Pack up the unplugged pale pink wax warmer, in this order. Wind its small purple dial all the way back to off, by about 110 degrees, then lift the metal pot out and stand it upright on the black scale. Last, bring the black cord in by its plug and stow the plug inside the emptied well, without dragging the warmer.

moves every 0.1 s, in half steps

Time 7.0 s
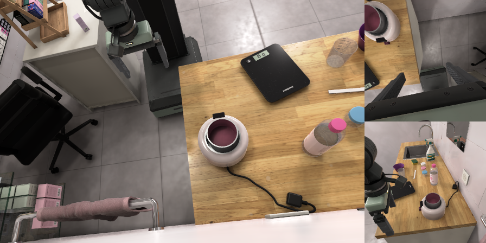C564 R452635355500600500401500483110e446568379

R500500500500500500495
R508500499497502494500
R522498496495504486486
R537496492490508477500
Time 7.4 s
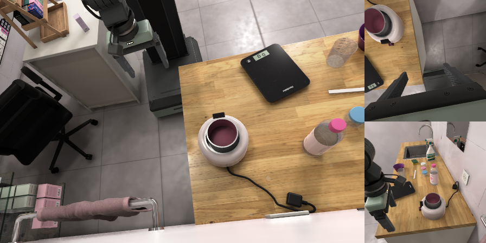C564 R455635355506600498401506485096e446568380

R555490487487512467489
R565480486482514462500
R571470485480516458489
R575460485479518454500
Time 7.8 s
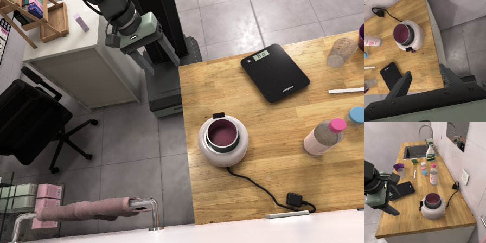C564 R469630352532593484405531493074e443568386

R577450485481518452489
R577440483481516452500
R575432483479516454490
R575422483479518454500
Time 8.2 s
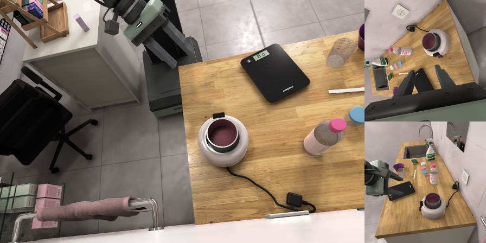C564 R485618348557575467420560498053e441568394

R575416485479518454493
R569418487482516458500
R559426488484512463496
R543438490487510471500
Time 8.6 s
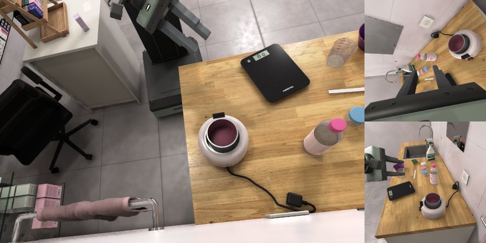C564 R498603346571553453439579497042e444568401

R533452493490508479500
R522468496493504487500
hold
hold
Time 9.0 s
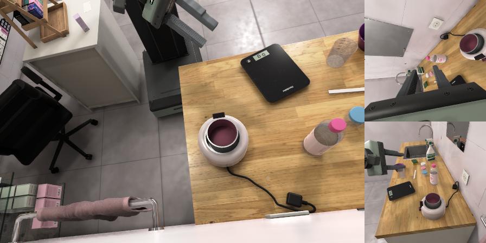C564 R502598345573545449445584496042e446568403

hold
hold
R500500500
R500506500e500508500
R500514500e500516500
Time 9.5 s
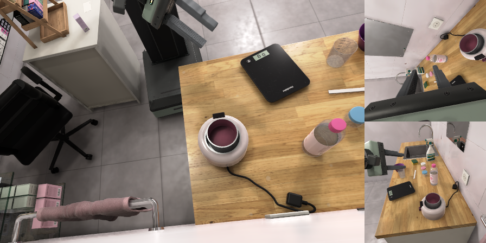C564 R502599345573545449445584496042e446568403

R500524500e500524500
R500530500e500532500
R500538500e500538500
R500544500e500542500
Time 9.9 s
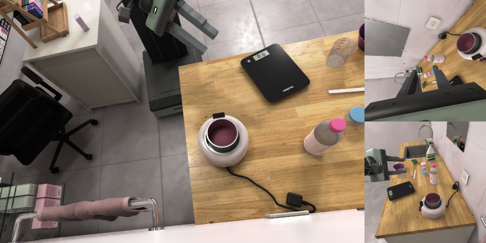C564 R502606345573545449445584496042e446574403

R500550500e502546500
R500556500e502546498
R500558500e504546498
R500556500e502546498
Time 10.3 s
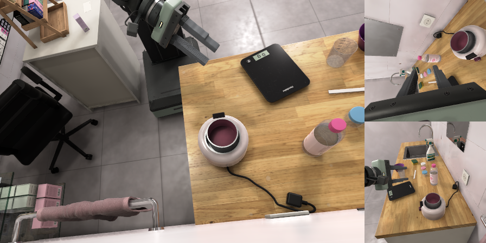C564 R502617345573547449444583496042e446584403

R500550500e500546500
R500550500e500546500
R500550500e500546500
R500550500e500546500
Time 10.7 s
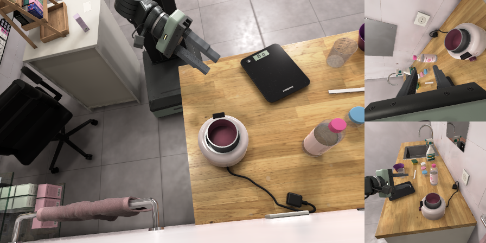C564 R502627345573546449444583496042e446594403

R500550500e500546500
R498550500e500546500
R498550500e500546500
R500552500e500546500
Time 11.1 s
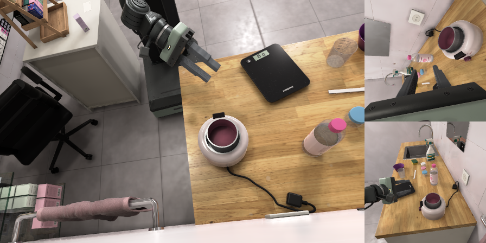C564 R502637345573546449445583496042e446604403

R500552500e502546500
R500552500e502546500
R500552500e500546500
R500552500e500546500
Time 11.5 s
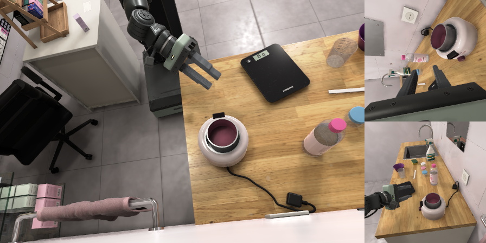C564 R502647345573547449444583496042e446614403

R500552500e500546500
R500550502e500546500
R500550500e500546500
R500550500e500546500
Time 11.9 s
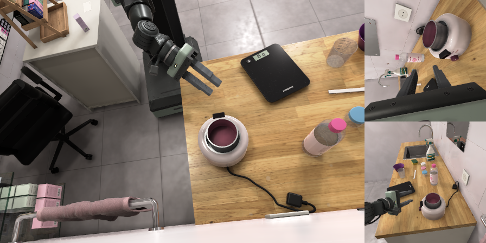C564 R502657345573546449444583496042e446624403

R500550500e500546500
R500548500e500546500
R500550500e500546500
R500552500e500546500
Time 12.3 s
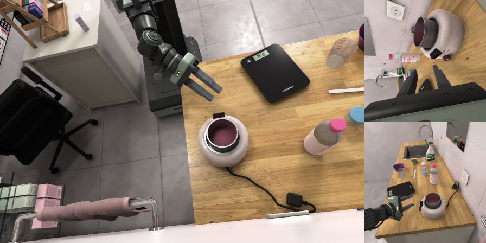C564 R502667345573546449445583496042e446634403

R500550500e500546500
R500550500e500546500
R500550500e500546500
R500550500e500546500
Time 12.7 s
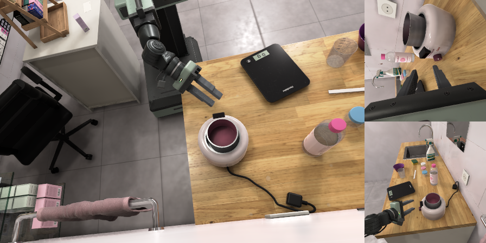C564 R502676345573546449445583496042e446644403

R500546500e498546500
R500540500e496546502
R498530500e498536502
R500520500e498524502
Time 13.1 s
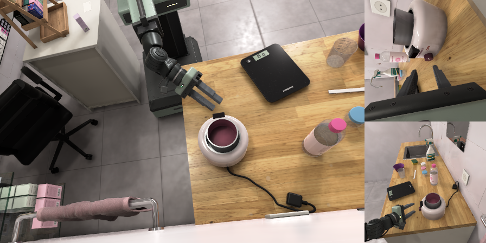C564 R502684345573545449445584496042e446653403

R500512500e500514500
hold
hold
hold
R501504494502496500491
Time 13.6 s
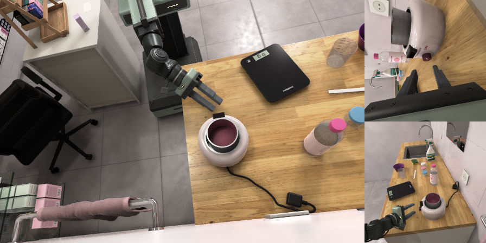C564 R502685345573545449446584496042e446655403

R501508488506490499500
R500510482508484499500
R502512480510482501500
R504512480510484501500
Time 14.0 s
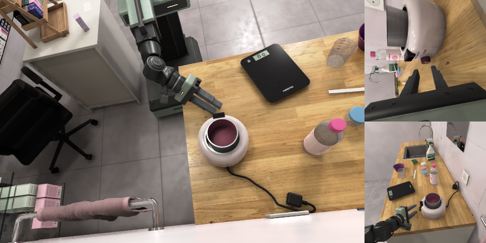C564 R502687342578548459446584495033e444655393

R502510480510486501500
R502508482508488501500
R502506482506490501500
R501504486504492500500
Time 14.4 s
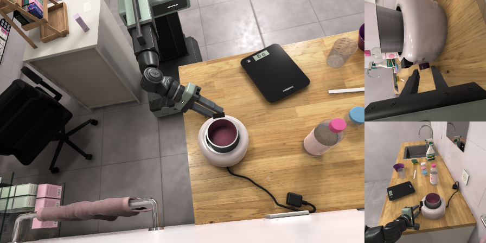C564 R503689338580550469446584495033e443655383

R499502492502496500500
R500502496
R500500498500500500500
R500500500500500500467
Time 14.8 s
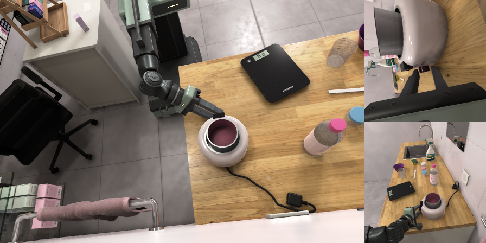C564 R503689336581551471446584495033e443655380

hold
hold
hold
hold
hold
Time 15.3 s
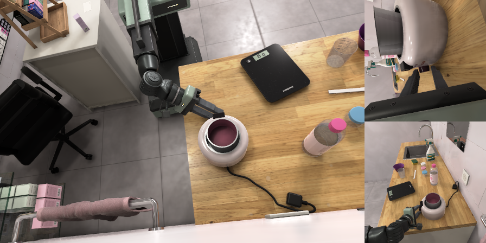C564 R503689337581551471446584495033e443655380

hold
hold
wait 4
R500502498496506502500
R500502498490514505500
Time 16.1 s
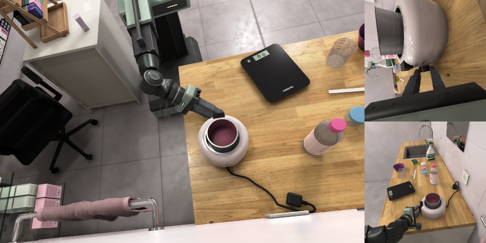C564 R503689336580551468445583495026e443655381

R500504498483522510500
R500504498479528514500
R500504498474532519500
R498504498472530525500
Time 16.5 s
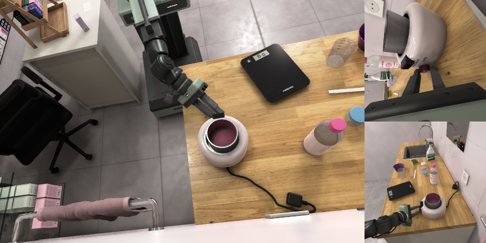C564 R503690336565552444434575494026e450655395

R498504500473526529500
R498502500473522533500
R500502500474518539500
R500500500476512541500
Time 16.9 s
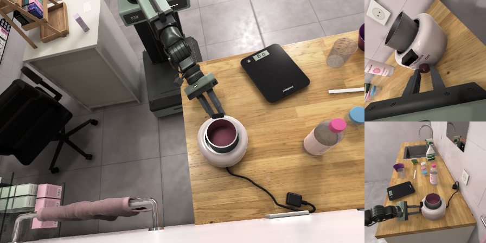C564 R502690335541553425417555493026e463655407

R500500500478506542500
R500498500482504544500
R500498502483502548500
R502498502487500550500
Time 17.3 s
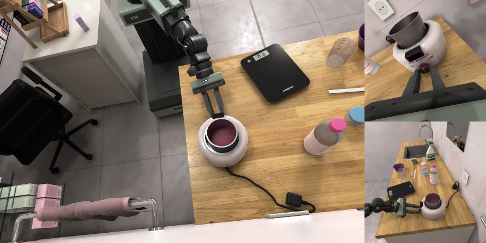C564 R502691335520553417403524493026e474655412

R500498500489498549500
R500496500491496549500
R500498500495496551500
R500498500497496551500
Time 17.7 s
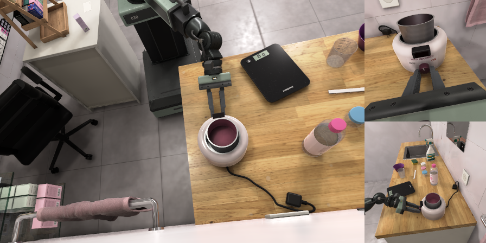C564 R501690335500553415401489493026e485655412

R500498500501498550500
R498500502505498550500
R498500502507502550500
R500500502511504549500
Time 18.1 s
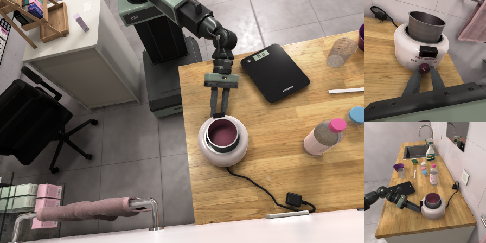C564 R501690335480552417411455493026e496655411

R500500500515508547500
R500500500516512545500
R498500500520516542500
R498500500522522540500
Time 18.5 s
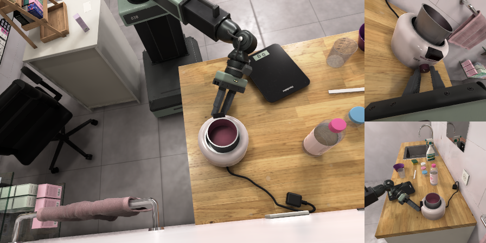C564 R501690336456551427428430495026e511655404

R500500500526526536500
R500500500525528530500
R502500502522528524500
R500500500520526518500
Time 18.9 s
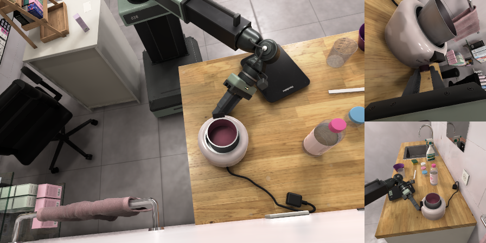C564 R501689336433551447442419496026e527655391

R500502500517522512500
R500502500513516509500
hold
R500502498504502502500
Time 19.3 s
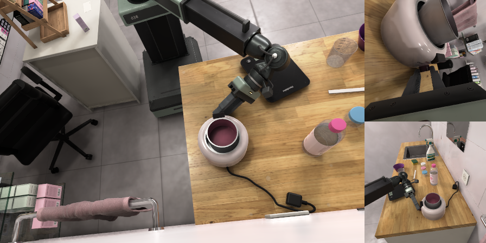C564 R501689336426551456445416496026e533655383

hold
hold
R500502498502500502510
R500502498502500502507
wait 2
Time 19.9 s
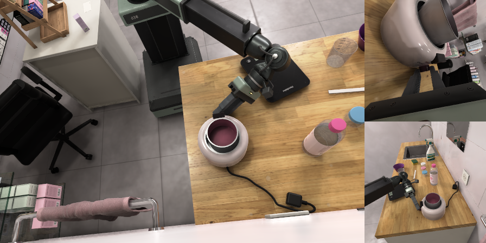C564 R501689336425551457445416496030e533655383

hold
hold
R498498504498498500500
R499496508496492500500
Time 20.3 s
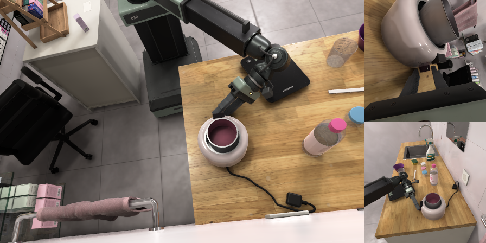C564 R501689337426551456446416495033e533655383

R498492518492486501509
R497488526490482499500
R497486532488482499517
R495486533488482499500
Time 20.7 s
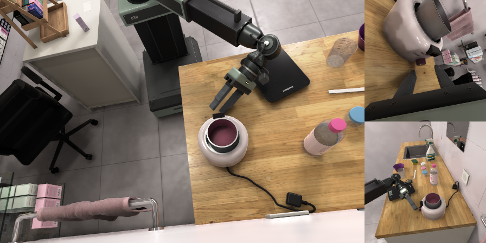C564 R500687342432547444446416495050e528655395

R497490526490486499500
R497494514
hold
hold
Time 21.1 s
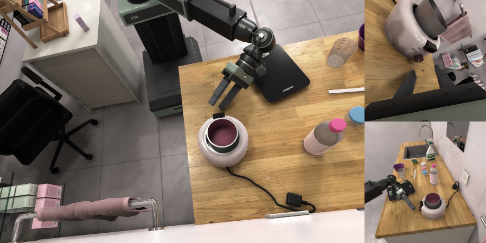C564 R500686345435546439446416495050e525655403

R500500500
R500498500
R500492500e500492502
R500478500e500478502
R500460500e500464502
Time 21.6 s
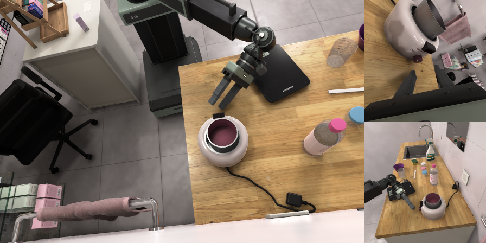C564 R500684345435545439446416495050e525653403

R500448500e500454502
R500438500e502452504
R500442500e500454504
R500448500e500454502
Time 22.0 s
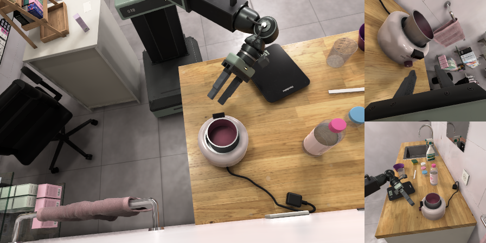C564 R500673345435544438447415496050e525643403

R500450500e498454502
R500448500e498454502
R500452500e498454500
R498464500e496458498
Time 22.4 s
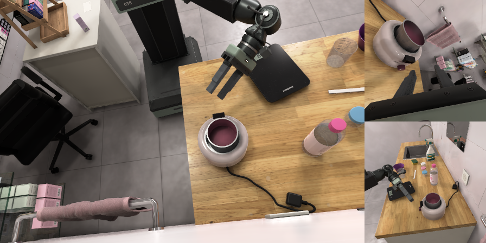C564 R500663345435544439447416496050e525633403

R498482500
hold
hold
R501500490493494493520
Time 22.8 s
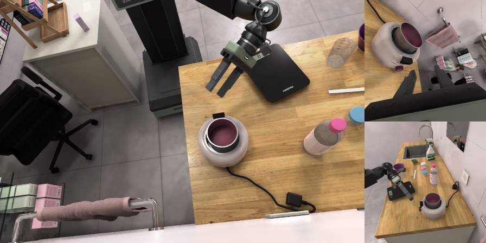C564 R500661345435545439446416495050e525630403

R502498480487488485540
R501498470480480478500
R505498463477476470540
R504498459476472460540
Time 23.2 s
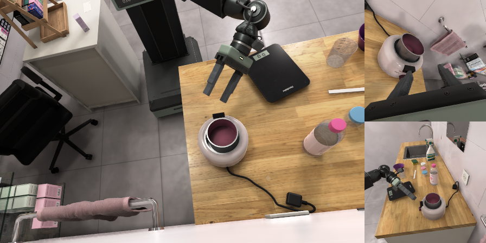C564 R500661339450545426434425498083e516630406

R504496459478470456527
R502496460479468454500
R504498461483468451500
R504498461489468449500
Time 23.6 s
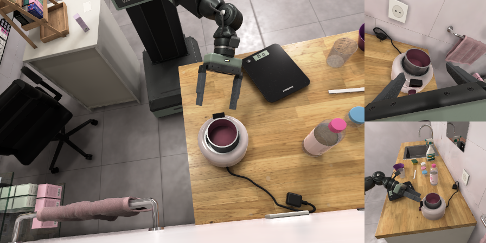C564 R501660330482545412414449491110e497630408

R504498459495468448500
R504496457501468450500
R504498455505468451500
R505508451514472458500
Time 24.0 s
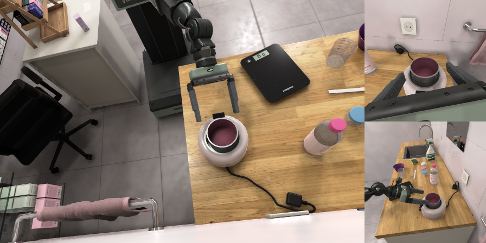C564 R502661322518545413406482471110e477630402

R507520447521478468500
R511536451525486486500
R512546463526494500500
R512542477521498506500
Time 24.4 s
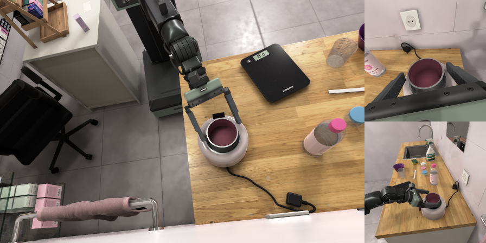C564 R504667312533555423408500460110e471630386

R507530485515500507462
R503516494509500505500
R502506498
hold
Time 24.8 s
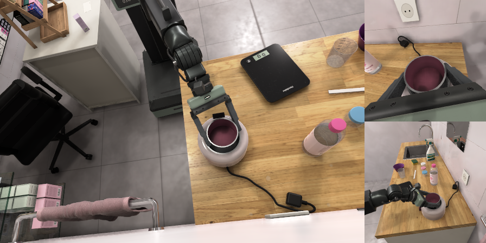C564 R505671310532561427408500460093e474630381

hold
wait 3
R498496500
R498482500e500480498
R500464500e500464500
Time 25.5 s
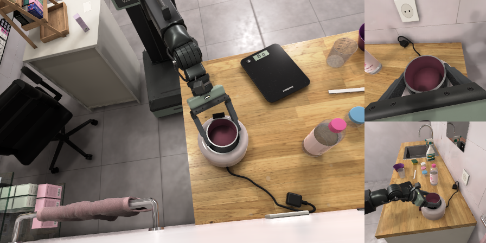C564 R505670310531561427408500460093e473629381

R500450500e500456502
R500446500e498454504
R500450500e500454502
R500464500e500464500
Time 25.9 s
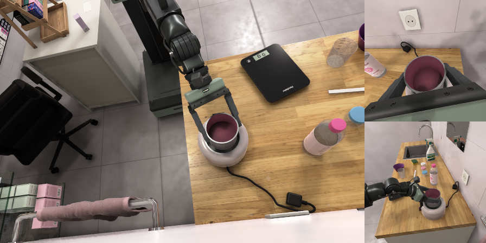C564 R505660310531561427408500460093e474619381

R500482500
hold
hold
hold
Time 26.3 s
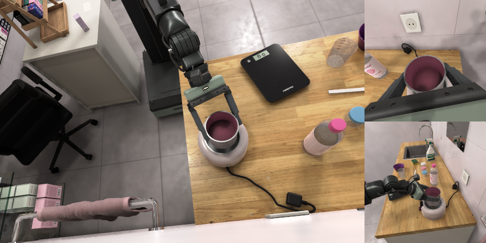C564 R505658310531561427408500460093e474617381

R502500504
R511500515
R523498530
R539498547500498500500
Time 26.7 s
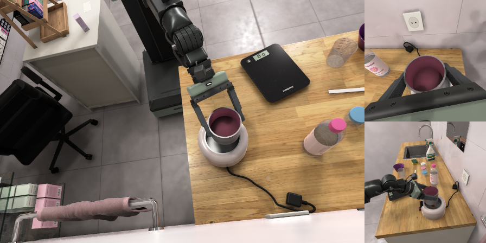C564 R508658314531561427408500460093e475617384

R554498561500496500500
R566498576500494500500
R572500583502494500500
R575500587502494500500
